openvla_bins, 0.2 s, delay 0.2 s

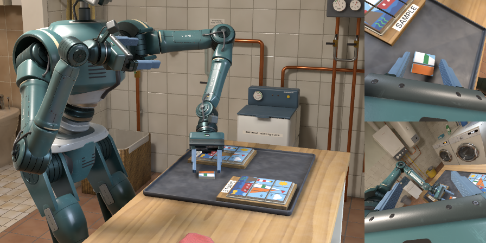R -102 -184 1505, 79 -6 61, 53 58 -62, 110. L 76 147 1764, -3 84 -53, -100 -1 4, 66. Base. Camera 1426, 0 -97 -26

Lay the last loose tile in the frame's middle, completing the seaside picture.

128 128 128 128 128 128 255 128 129 128 128 128 128 152 128 128 128
